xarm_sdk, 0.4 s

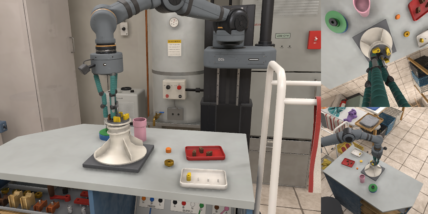R 553 -365 161, 0 0 -100, -28 96 0, 19. Camera 1385 13 436, -93 -23 -28, -24 97 -2
arm.set_servo_cartesian([553.3, -365.2, 161.2, 180.0, 0.1, -163.8])
arm.set_gripper_position(124)

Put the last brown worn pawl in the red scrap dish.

arm.set_servo_cartesian([552.7, -366.0, 161.2, 180.0, 0.1, -163.8])
arm.set_gripper_position(64)
